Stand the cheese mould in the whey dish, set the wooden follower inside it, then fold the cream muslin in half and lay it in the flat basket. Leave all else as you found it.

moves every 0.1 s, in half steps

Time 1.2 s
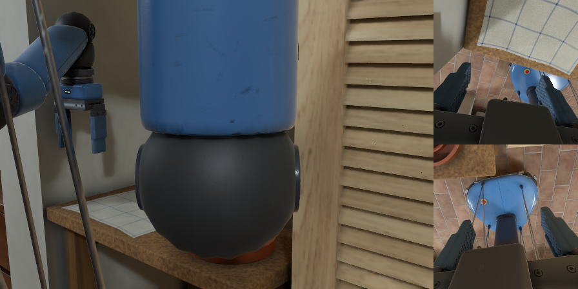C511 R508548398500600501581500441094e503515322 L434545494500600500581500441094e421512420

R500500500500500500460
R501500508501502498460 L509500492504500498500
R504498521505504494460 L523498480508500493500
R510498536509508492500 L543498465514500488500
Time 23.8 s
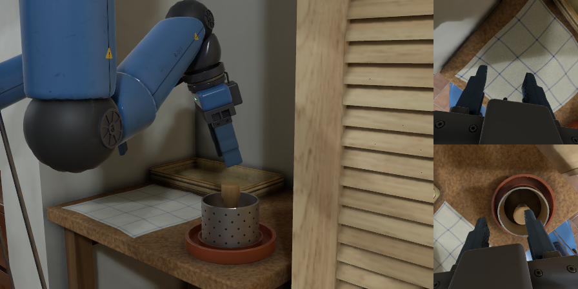C511 R508542456527595515518510402051e465515377 L445551511510596526599493487051e379515446

R493504551518532499500 L501518511491472498500
R490504551518530499500 L501516511491472498500
R488508547517532501500 L501518511490470500500
R485512544515532504500 L501520511490470500500
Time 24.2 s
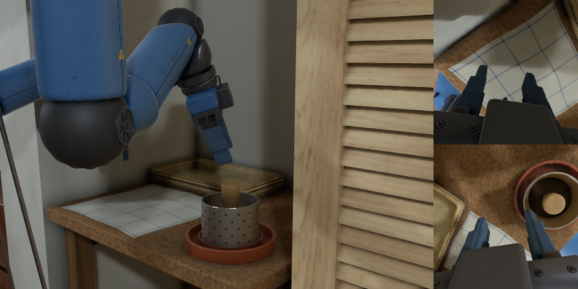C511 R506543467532593520493523403051e467515382 L445555513506598521599492510051e383515449

R481518543512532507500 L501520511490468500500
R475524541507534511500 L503520512490468500500
R470532535502534514500 L502520514490468500500
R465536528499530517500 L500518513490468500500
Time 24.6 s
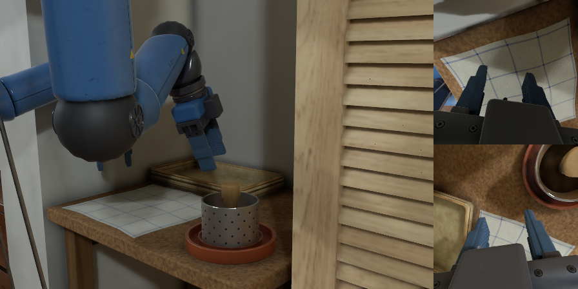C511 R501549476530594517466527410051e469515390 L445560516501599514594494534051e387515454

R463540521495528522500 L503518510491470498500
R461542517494528523500 L503516510491470498500
R459544516491526524500 L501516511490472500500
R458544515491524524500 L503516510490472500500
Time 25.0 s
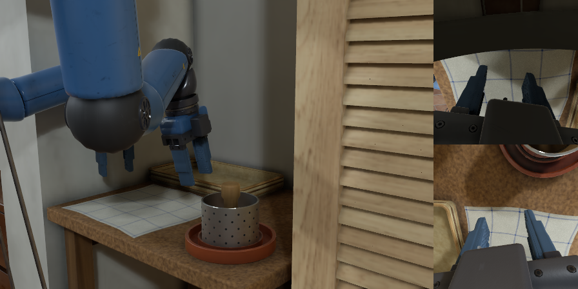C511 R492559480516598507444515418051e470514398 L446564519500600506583497555051e391514458

R462540516493524522500 L503516510491474498500
R466534514494520521500 L501514508494478498500
R474524510496514515500 L501510506496484499500
R484514508498510509500 L500506503497488500500
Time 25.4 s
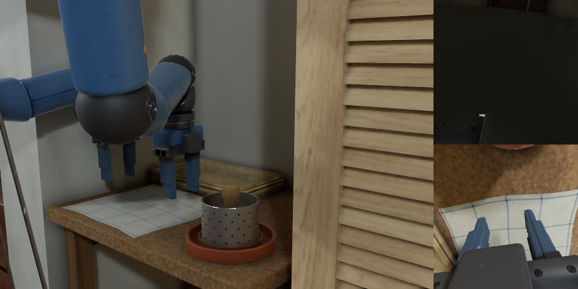C511 R485566483502600500431502428051e471513404 L446567521500600501572499569051e393514461

R490508503
hold
hold
R500498500500500500500
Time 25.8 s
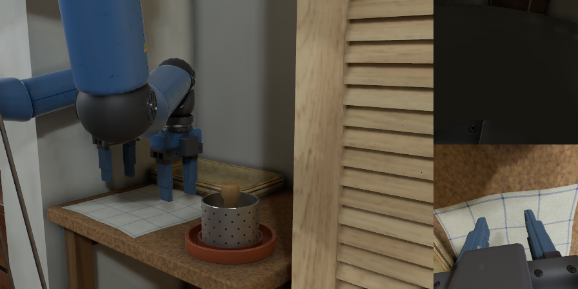C511 R483567484500600500429500429051e471513405 L446567521500600501570500571051e393513461

L500500500498500499500
hold
R503510500 L500504500
R503526500 L501512498
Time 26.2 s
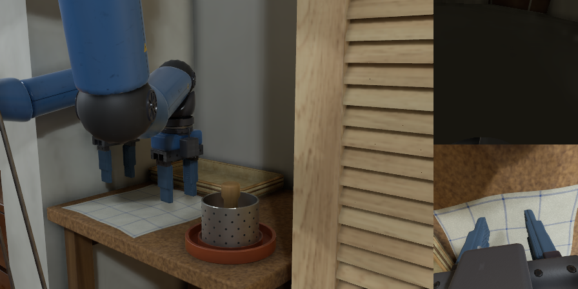C511 R484569484500600500429500429051e471513405 L446568521500600500570500571051e393513461

R501536498500500503500 L501518498
R500536500 L500520500
R500532500 L500520500
R500528500 L500518500
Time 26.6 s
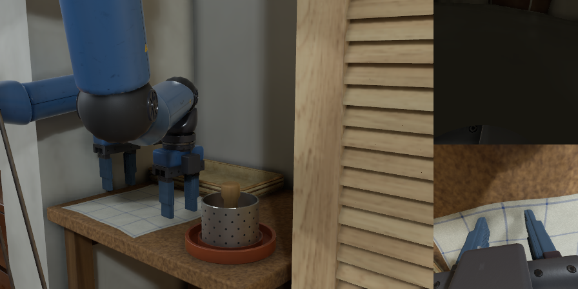C511 R484577484499600500429499429051e471513405 L446573521500600500570500571051e393513461

R502520501501500498489 L500516500
R502508501 L500516500
R502504501500500500490 L501516498
R503504502 L501514498
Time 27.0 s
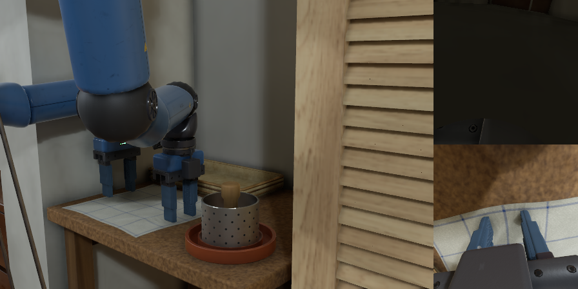C511 R484578484500600500429500429040e471513405 L446576520500600500570500571051e393513461

R503504502500500500490 L502512501
R503504502500500500490 L500512503
R505504504500500500490 L500510503499500502490
R505504504 L503506502
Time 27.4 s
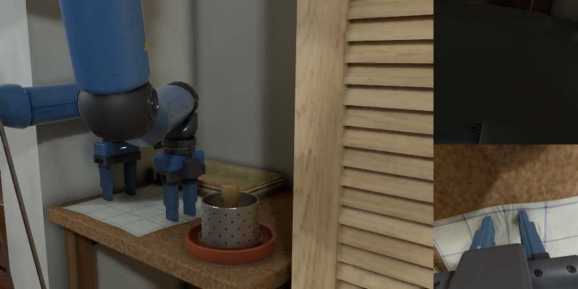C511 R484578484500600500429500429031e471512406 L446578521500600500570501571051e393513461

R505504504500500500490 L503504502500500500490
R505504504500500500490 L505504504
R503504502500500500490 L505504504498500499490
R503504502500500500490 L503504502500500500490
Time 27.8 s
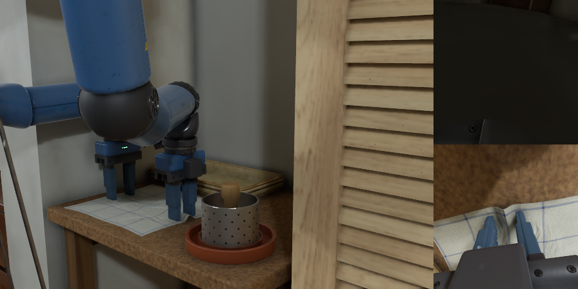C511 R485578485500600500429500429022e472512407 L447578521500600500570500571033e394513462

R503504502500500500490 L503504502500500500490
R501504498500500500490 L503504502500500500490
R501504498500500500490 L503504502500500500490
R501504498500500500494 L503504502498500499490
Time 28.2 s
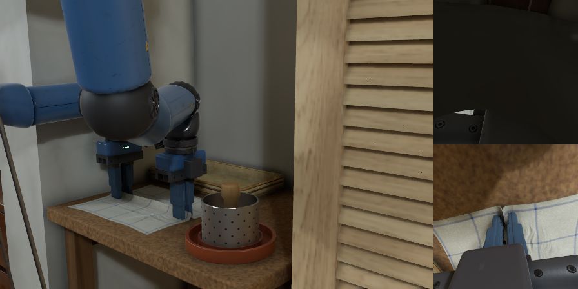C511 R485578485500600500429500429003e472512407 L448578522500600500570500571014e394513462

R500504500499500502495 L502504501498500499490
L500504500499500502494
L500504500499500502495
hold
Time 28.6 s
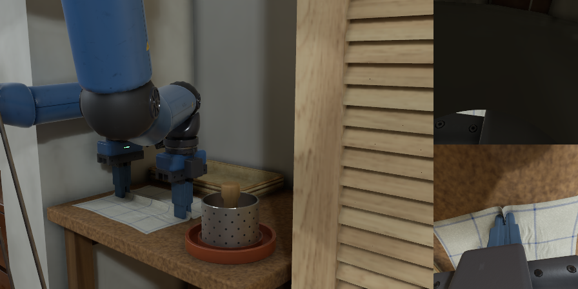C511 R485578485500600500429499429002e472512407 L448578522500600500570500571002e395513463

hold
R505486504504498498500 L503488505502500497500
R509466507507498495500 L507468508505500494500
R514444514508498493500 L511444512508498493500
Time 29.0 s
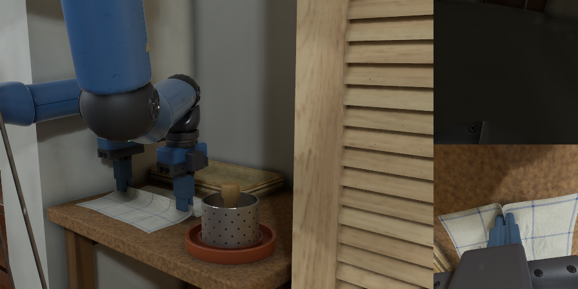C511 R486573486502600503430504429002e472513406 L449574523503600502570496571002e394513462

R516430518509498492500 L514428514509498492500
R518420519510498490500 L515420517510498490500
R518418519509498489500 L516418518510498490500
R519418521510498487500 L518416519510498490500
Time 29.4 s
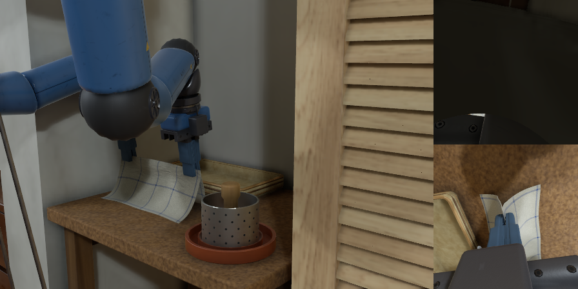C511 R491556491510599511432514428002e472512407 L453555527510599510568486572002e394513462

R519424521512498489500 L516424518510498490500
R511454512508498493500 L507456508509498492500
R500492500504500495500 L498492499504498495500
R489528488500500500500 L489528488
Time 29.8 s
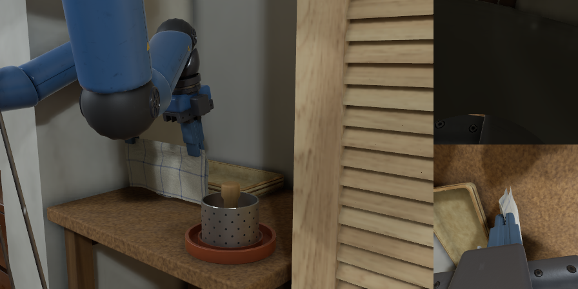C511 R492549493514598516433521428002e472512407 L454549528515598515566479572002e394513462

R481548479498500503500 L481550479498500503500
R474554472493500505500 L472554470495500506500
R471552466492500507500 L469550465492500507500
R467548464492500507500 L467548464492500507500
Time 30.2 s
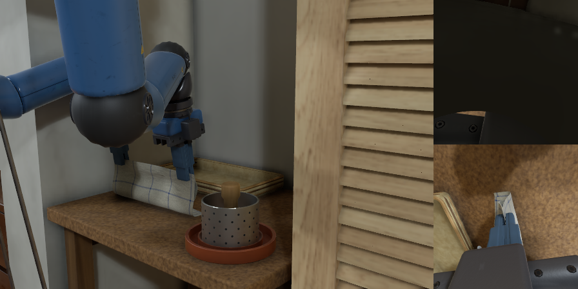C511 R486561486510599511433515428002e470514402 L447560522511599511567485573002e389514457

R466546463492500507500 L467548464492500507500
R466546463494500508500 L466546463491500508500
R467546464493500509500 L465544464491500508500
R466544463491500508500 L465542464494500508500
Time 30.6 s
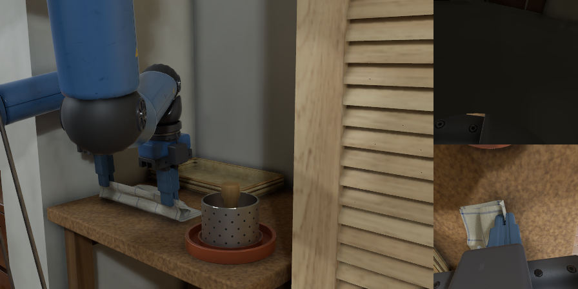C511 R479571478504600505432507427002e469515396 L440571513505600504568494573002e385515452

R465538464492500507500 L467538464495500506500
R467528464493500505500 L469528465493500505500
R471516466496500505540 L469518468495500503540
R474510472498500503500 L474510472498500503500
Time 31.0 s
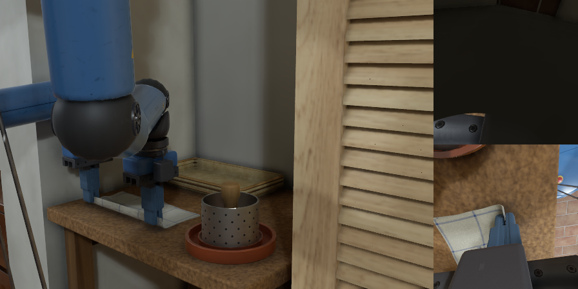C511 R472576470501600501432501427002e468515390 L433576506501600501568499574003e380515446

R479506478498500503500 L479506475498500503500
R487502487 L487504487
L497500498
hold
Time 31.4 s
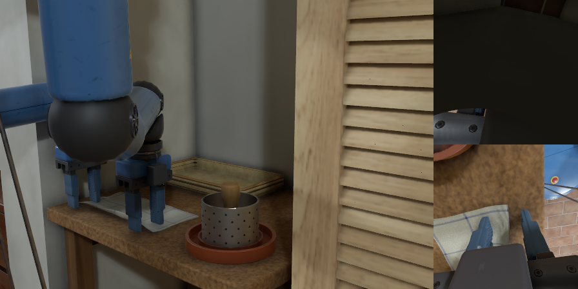C511 R469577468500600500432500427042e468515388 L431577503500600500568500574042e378515444

R502500501
hold
hold
R497484498 L497484498
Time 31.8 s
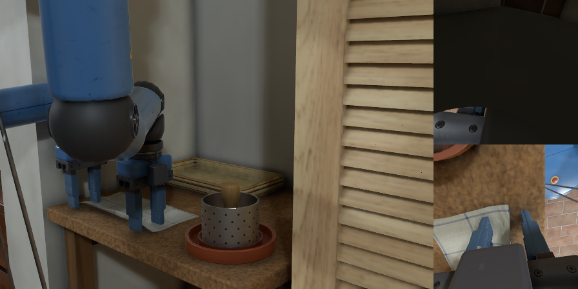C511 R469577468499600500432500427042e468515388 L431577503500600500568500574042e378515444

R497470495 L495470496
R498470496 L497470498
R498476496 L498476496
R498486499 L500486497
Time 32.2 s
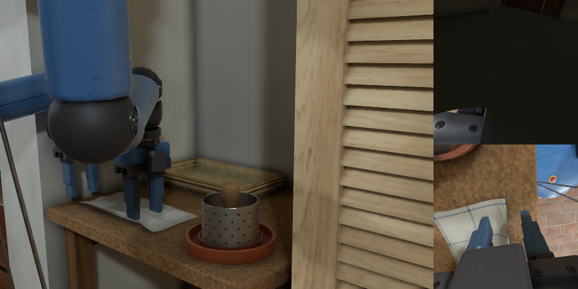C511 R469570467499600500432500427042e468515387 L430571503500600500568500574042e377515443

L498496499
R500498500
hold
R500502500 L502500501
R502512504 L503510505
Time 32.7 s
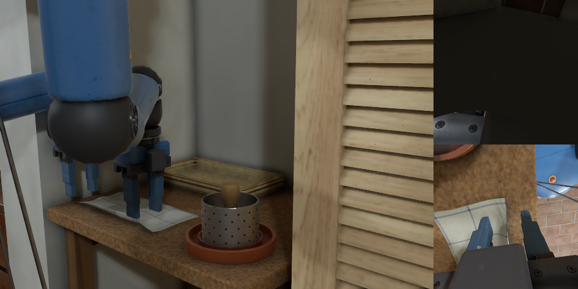C511 R469570467499600500432500427042e468515387 L430570503500600500568500574042e377515443

R504522508 L507522511
R504528508498500499500 L507528508
R502526507 L503526505500502500500
R500522503 L500522503
